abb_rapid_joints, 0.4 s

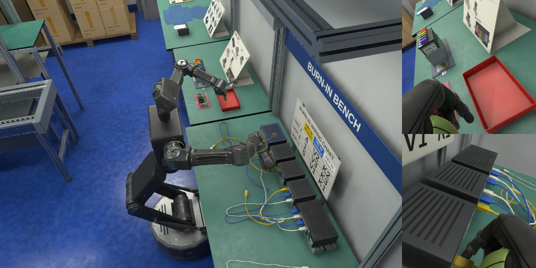R joints 99 20 -123 85 -113 90 -14, 582 -207 78, 38 -4 -92, 1 -100 5, 1, tips 12 36 124, 17 60 126, 7 45 63, -10 43 56, -22 42 51. L joints 113 66 -115 118 -115 106 -40, 430 402 171, 17 1 -99, 0 -100 -1, 11, tips 15 -28 125, 15 -66 125, 6 -43 74, -10 -40 66, -21 -39 60. Torso joints 387. Base. Camera 84 -1245 1498, 7 71 -70, 98 -17 -8
T_ROB_R: MoveAbsJ [99.2,19.6,-122.9,84.7,-113.5,90.2,-14.5], vmax, fine, tool0;
T_ROB_R: g_MoveTo 1.2;
T_ROB_R: Set_thumb [12.5,36.1,123.9];
T_ROB_R: Set_index [16.9,59.9,126.3];
T_ROB_R: Set_middle [6.8,44.6,62.6];
T_ROB_R: Set_ring [-9.9,42.7,55.8];
T_ROB_R: Set_little [-21.8,41.7,50.6];
T_ROB_L: MoveAbsJ [113.3,66.1,-114.6,117.7,-114.5,106.1,-40.0], vmax, fine, tool0;
T_ROB_L: g_MoveTo 11.3;
T_ROB_L: Set_thumb [14.9,-28.3,124.7];
T_ROB_L: Set_index [15.5,-65.9,125.2];
T_ROB_L: Set_middle [6.3,-43.1,73.8];
T_ROB_L: Set_ring [-9.7,-40.4,66.0];
T_ROB_L: Set_little [-21.0,-39.4,59.5];
Set_torso [386.6];
Set_base [0.0,0.0,0.0];

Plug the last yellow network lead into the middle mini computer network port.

T_ROB_R: MoveAbsJ [100.4,21.6,-123.3,87.8,-114.8,88.4,-17.0], vmax, fine, tool0;
T_ROB_R: g_MoveTo 12.8;
T_ROB_R: Set_thumb [13.9,26.9,124.0];
T_ROB_R: Set_index [15.1,66.4,125.8];
T_ROB_R: Set_middle [6.8,43.6,67.6];
T_ROB_R: Set_ring [-9.9,42.2,59.3];
T_ROB_R: Set_little [-21.8,40.7,54.1];
T_ROB_L: MoveAbsJ [113.4,66.3,-114.5,118.0,-114.5,106.3,-39.9], vmax, fine, tool0;
T_ROB_L: g_MoveTo 11.2;
T_ROB_L: Set_thumb [14.8,-28.3,124.7];
T_ROB_L: Set_index [15.4,-65.6,125.1];
T_ROB_L: Set_middle [6.2,-43.2,73.6];
T_ROB_L: Set_ring [-9.7,-40.5,65.2];
T_ROB_L: Set_little [-21.2,-39.4,59.3];
Set_base [0.1,0.0,0.0];
